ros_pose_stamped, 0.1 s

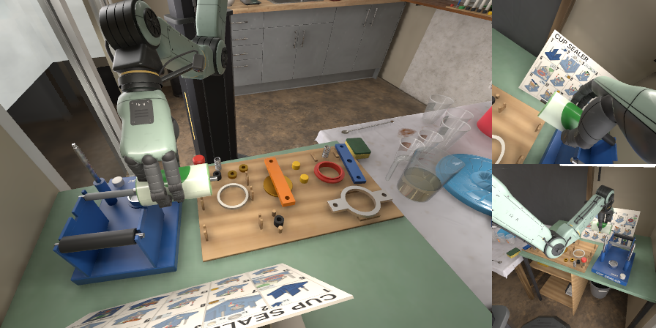R 531 -449 1006, 0 0 -100, 88 -47 0, 57, tips 20 19 149, 31 94 150, 8 95 150, -13 51 67. Camera 851 -519 1328, -57 44 -69, 62 79 -1
pose: {position: {x: 0.5308, y: -0.4493, z: 1.0057}, orientation: {x: 0.857, y: 0.515, z: 0.001, w: 0.001}}
gripper: {position: 0.0569}
thumb: {thumb_x: 0.0196, thumb_y: 0.0185, thumb_z: 0.1486}
index: {index_x: 0.0308, index_y: 0.0943, index_z: 0.1498}
middle: {middle_x: 0.0084, middle_y: 0.0947, middle_z: 0.1499}
ring: {ring_x: -0.0135, ring_y: 0.0513, ring_z: 0.0669}

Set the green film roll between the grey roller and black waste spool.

pose: {position: {x: 0.5064, y: -0.4936, z: 1.0156}, orientation: {x: 0.861, y: 0.509, z: 0.000, w: 0.001}}
gripper: {position: 0.0423}
thumb: {thumb_x: 0.0214, thumb_y: 0.0444, thumb_z: 0.1436}
index: {index_x: 0.0297, index_y: 0.0809, index_z: 0.1479}
middle: {middle_x: 0.0074, middle_y: 0.0803, middle_z: 0.1466}
ring: {ring_x: -0.0135, ring_y: 0.0514, ring_z: 0.0668}
